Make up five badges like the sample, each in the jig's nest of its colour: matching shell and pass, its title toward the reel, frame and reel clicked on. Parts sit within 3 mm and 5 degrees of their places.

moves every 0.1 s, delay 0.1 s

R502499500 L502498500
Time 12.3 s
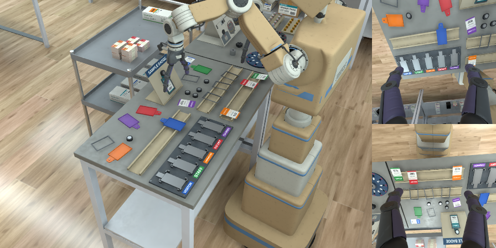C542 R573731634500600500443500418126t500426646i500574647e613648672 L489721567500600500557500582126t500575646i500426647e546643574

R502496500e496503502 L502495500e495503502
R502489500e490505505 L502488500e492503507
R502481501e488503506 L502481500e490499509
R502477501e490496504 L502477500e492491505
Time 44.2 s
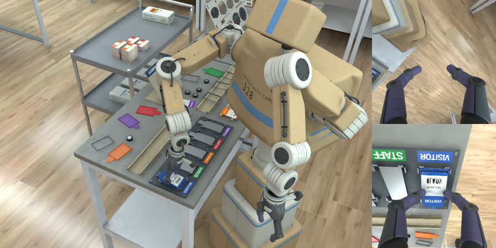C542 R486790500489599507452501412035t500475646i500527646e484694540 L559744410500600500533500406053t500535646i500465647e564633450

R503500499
R503499500
hold
hold
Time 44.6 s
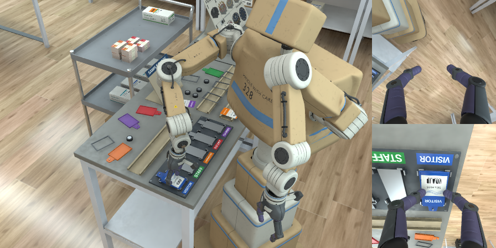C542 R487791499489599507452501412035t500475646i500527646e485695539 L559744410500600500533500406053t500535646i500465647e564633450

hold
Rt500502499i500497499
Rt500498500i500501500
Rt500494500i500504500
Rt500492500i500506500
hold
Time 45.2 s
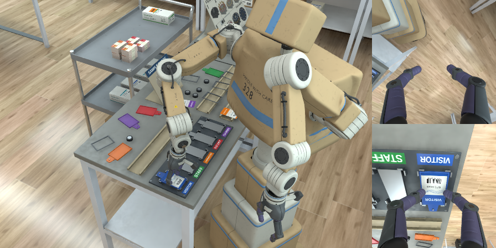C542 R487791499489599507452500412038t500473646i500528646e484695539 L559744410500600500533500406053t500535646i500465647e564633450

hold
hold
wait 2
R501498501
R501496501
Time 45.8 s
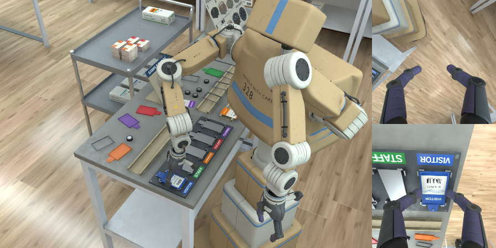C542 R487791499489599507452500412049t500466646i500533646e484695539 L559744410500600500533500406053t500535646i500465647e564633450

R500493501
R500489501
R501484501
R501485501e499487498
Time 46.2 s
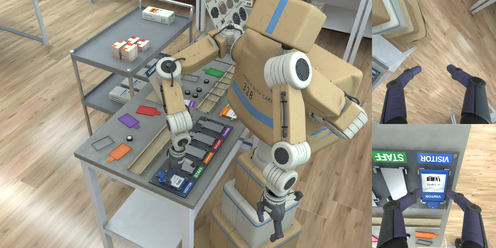C542 R487788499489599507452500412049t500466646i500533646e484694539 L559744410500600500533500406053t500535646i500465647e564633450

R501491501
hold
hold
hold
R496497510t500496500i500504500
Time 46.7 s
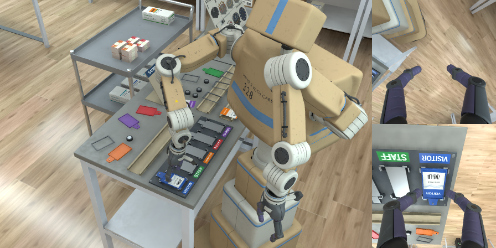C542 R487785499489599507452500412049t500466646i500533646e484690539 L559744410500600500533500406053t500535646i500465647e564633450

R490496521500501500500
R481495535499503499500
R475495545499504498500
R471495553499504498500
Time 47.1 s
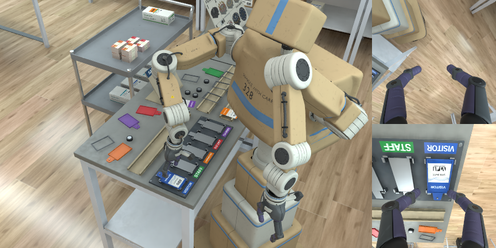C542 R483784507489599506450500413056t500463646i500536646e479689547 L559744410500600500533500406053t500535646i500465647e564633450

R469496557499505498500e482492558
R469498557499505498500e488493557
R468499558499505498500e493494559
R468499558499505498500e498495556
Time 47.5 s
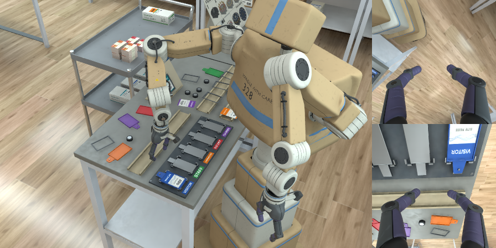C542 R470783529492600505445500417057t500463646i500536646e471686570 L559744411500600500533500406053t500535646i500465647e564633450

R469499558499505498500e502496552
R468498558499505498500e506496548
R468498556499504499500e508497541
R468498557499505499500
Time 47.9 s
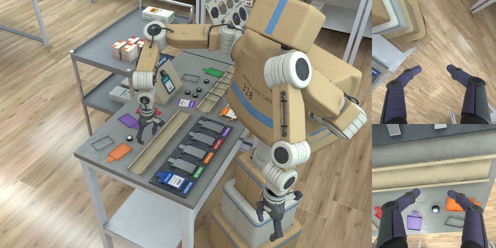C542 R454784556496600503438500421057t500463646i500536646e472684598 L559744411500600500533500406053t500535646i500465647e564633450

R470499556499505499500
R469499557499505499500
R470500555499504499500
R473503551499504499500
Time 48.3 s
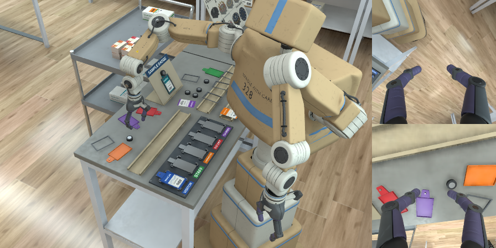C542 R442784576498600502434500425057t500463646i500536646e475684608 L559744411500600500533500406053t500535646i500465647e564633450

R476507545499504499500
R484510530
R492511515500501501500
R498508505
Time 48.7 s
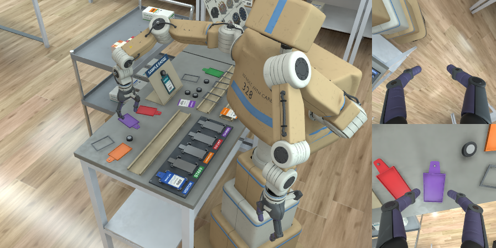C542 R431787594501600500430500428057t500463646i500536646e476688608 L559744411500600500533500406053t500535646i500465647e564633449

R501502501
hold
hold
hold
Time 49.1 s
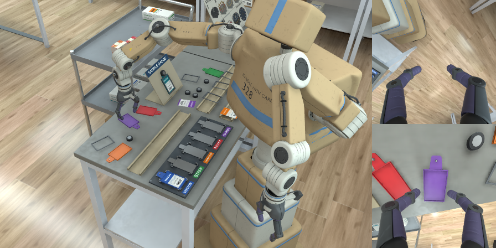C542 R430790596500600500430500429057t500463646i500536646e476689608 L559744411500600500533500406053t500535646i500465647e564633449

hold
R502498498
hold
R502497498
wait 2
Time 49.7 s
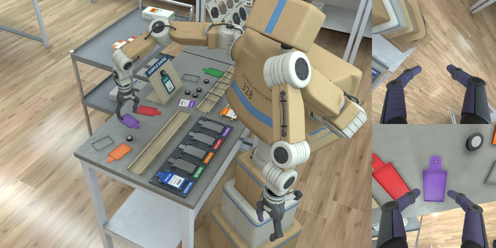C542 R430789595500600500430500429057t500463646i500536646e475689608 L559744411500600500533500406053t500535646i500465647e564633449

R502505499
R502512499
R502515499501500500500
R501513499
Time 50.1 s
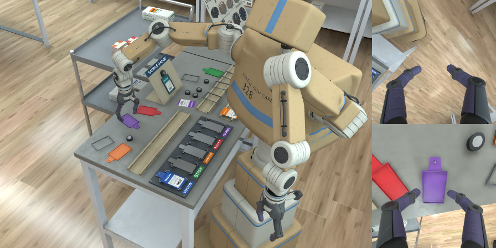C542 R430792595500600500430500429057t500463646i500536646e475691607 L559744411500600500533500406053t500535646i500465647e564633449

R502507500
R502501500
hold
hold
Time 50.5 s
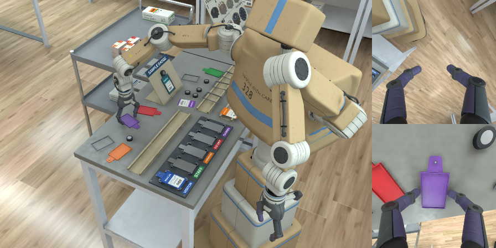C542 R430796595500600500430500429057t500463646i500536646e475694604 L559744411500600500533500406053t500535646i500465647e564633449

Rt500506500i500494500
Rt500512500i500488500
Rt500512500
Rt500503500i500496500
Rt500506499i500489498
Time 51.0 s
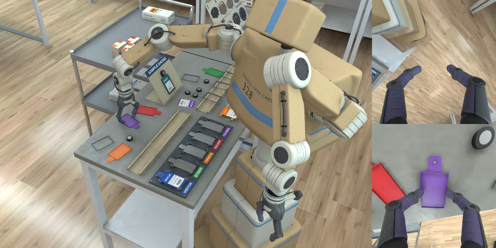C542 R430796595500600500430500429041t500472646i500529646e475693604 L559744411500600500533500406053t500535646i500465647e564633449

Rt500507498i500488497
Rt500508498i500486497
Rt500509497i500485496
Rt500510497i500484496
Rt500511497i500483495
R503496500t500512497i500481495
R503493500t500513496i500480494
R502487500t500514496i500479494e498490500
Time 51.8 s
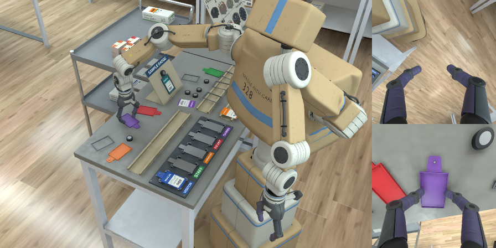C542 R430795595500600500430500429040t500472646i500529647e475693605 L559744411500600500533500406053t500535646i500465647e564633450

R502483500i500477493
R502483499t500515495i500476492
R502486500
R502491500
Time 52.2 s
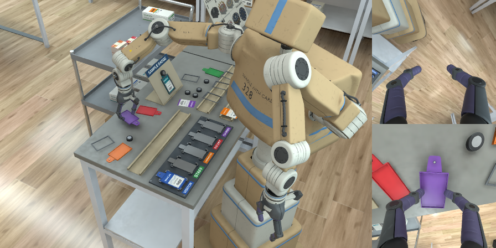C542 R430790595500600500430500429040t500472646i500529647e475689607 L559744411500600500533500406053t500535646i500465647e564633450

hold
hold
hold
R509495493
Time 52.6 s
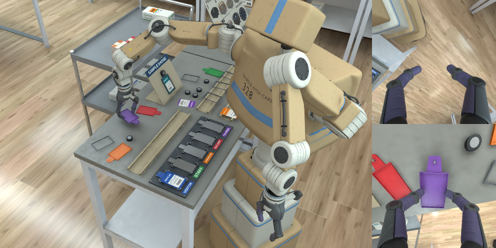C542 R430789595500600500430500429040t500472646i500529647e475688607 L559744411500600500533500406053t500535646i500465647e564633450

R517491486
R527488477500499500500
R536486467
R543489461500499499500
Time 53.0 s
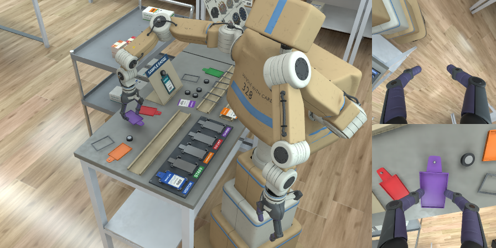C542 R438786588500600501430500428040t500472646i500529647e477686611 L559744411500600500533500406053t500535646i500465647e564633450

R547493458500499499500
R549497456
R548498456499499499500
R549498455499498499500
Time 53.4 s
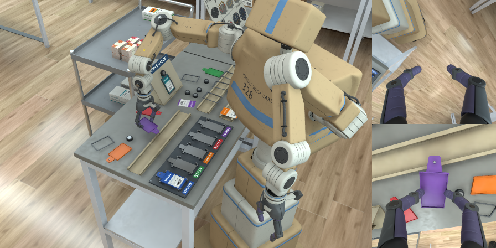C542 R457783571500600501431500427040t500472646i500529647e477685612 L559744411500600500533500406053t500535646i500465647e564633450

R549499456e488503470
R549499455e487504462
R549498456500499499500e488505453
R549498456500498499500e490507449
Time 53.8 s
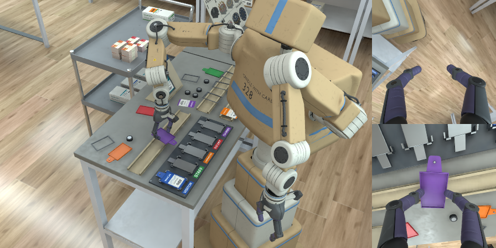C542 R477783553500600500433500426040t500472646i500529647e473687601 L559744411500600500533500406053t500535646i500465647e564633450

R549499457e494508442
R544499461499499500500e499507444
R539498465
R529498474
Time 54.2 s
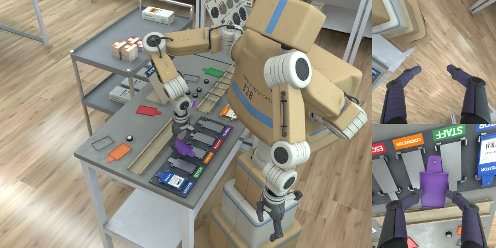C542 R495783536500600500434500424040t500472646i500529647e470689578 L559744410500600500533500406053t500535646i500465647e564633450

R520499483
R510499492
R504499498500499500500
hold
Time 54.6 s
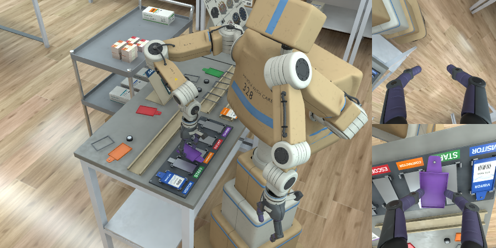C542 R502783529500600500434500425040t500472646i500529647e472691566 L559744410500600500533500406053t500535646i500465647e564633450

hold
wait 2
R501499501
R500499502
hold
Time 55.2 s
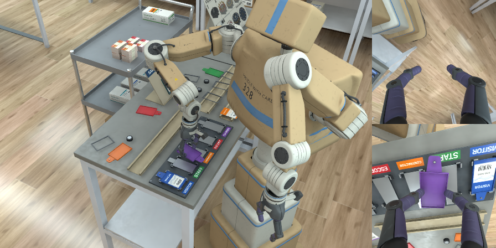C542 R502783530500600500435500424040t500472646i500529647e472691566 L559744410500600500533500406053t500535646i500465647e564633450

hold
hold
B500500497
B498498488
B496495476
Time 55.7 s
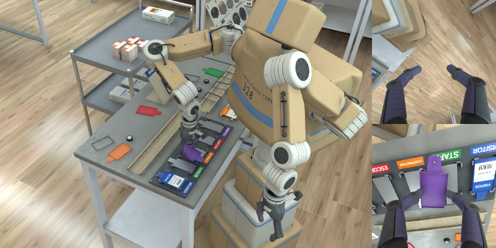C542 R502783530500600500435500424040t500472646i500529647e472691567 L559744411500600500533500405053t500535646i500465647e564633450

B493493462
B491491449
B489489438
B487487431
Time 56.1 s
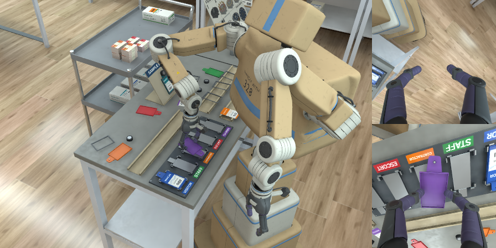C542 R505783545500600500426500433040t500472646i500529647e481691588 L546744419500600500521500402053t500535646i500465647e554633459

B486486426
B485486420
B486486422
B486486423
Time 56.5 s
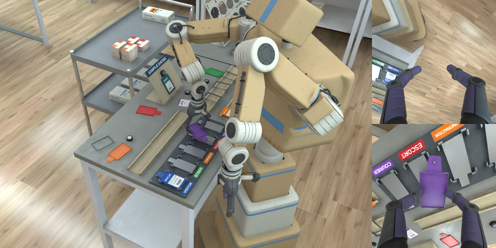C542 R512783566500600500415500448040t500472646i500529647e494691610 L529744435500600500502500400053t500535646i500465647e546633471

B486487428
B487488434
B490490445
B492492454
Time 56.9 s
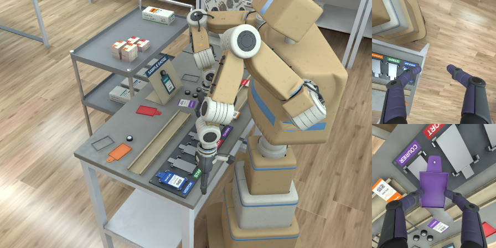C542 R525784588500600500406500467040t500472646i500529647e517691634 L514744456500600500481500402053t500535646i500465647e538633487

B494494467
B497496482
hold
hold
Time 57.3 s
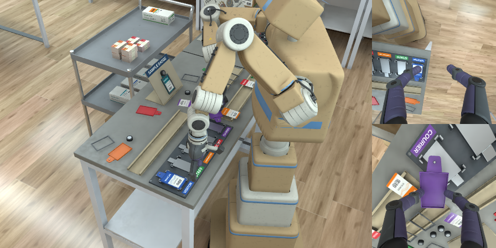C542 R532784597500600500403500476040t500472646i500529647e529691644 L508744467500600500471500404053t500535646i500465647e535633496

hold
hold
hold
hold
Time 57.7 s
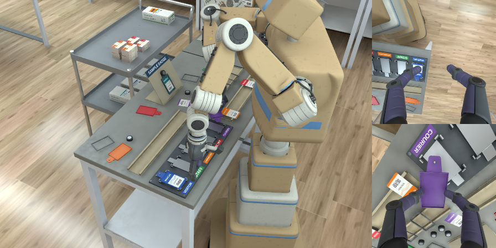C542 R532783597500600500403500477040t500472646i500529647e529691644 L508744467500600500471500404053t500535646i500465647e535633496

hold
R501499499500495500500
R501499498500488500500
R501498497500480500500
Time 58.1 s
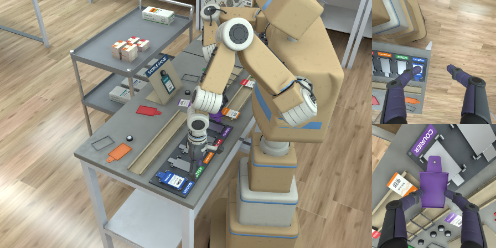C542 R532783597500600500403500474040t500472646i500529647e529691644 L508744467500600500471500404053t500535646i500465647e535633496

R500498496500475500500
R500499495500470500500
R500499495500467500500
R500499495500466500500
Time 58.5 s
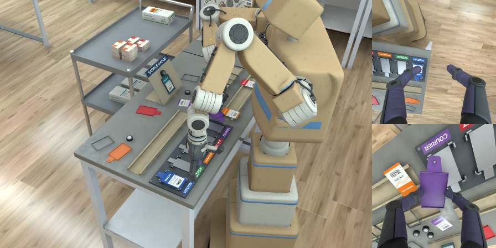C542 R532783595500600500418500443040t500472646i500529647e528691642 L508744467500600500471500404053t500535646i500465647e535633496

R500498495500466500500e497496494
R501498495500467501500e497495495
R500498496500467501500e497494493
R500499495500467500500
